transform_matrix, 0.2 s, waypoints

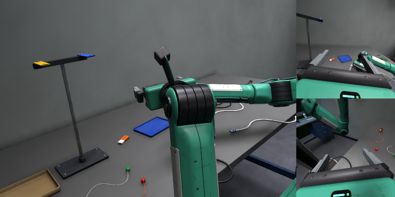R 499 204 969, -68 62 -40, 68 74 0, 110. L 483 347 1177, 92 -39 -10, -38 -92 8, 110. Camera 17 700 1351, 78 -53 -33, -58 -81 -9
right matrix: -0.293 0.676 -0.677 0.499 0.267 0.737 0.621 0.204 0.918 0.001 -0.396 0.969; gripper: 0.110
left matrix: 0.123 -0.382 0.916 0.483 0.036 -0.921 -0.388 0.347 0.992 0.080 -0.099 1.177; gripper: 0.110

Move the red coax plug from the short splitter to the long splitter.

right matrix: -0.381 0.616 -0.690 0.508 0.305 0.788 0.535 0.212 0.873 -0.006 -0.488 0.941
left matrix: 0.122 -0.382 0.916 0.483 0.034 -0.921 -0.389 0.347 0.992 0.079 -0.099 1.177
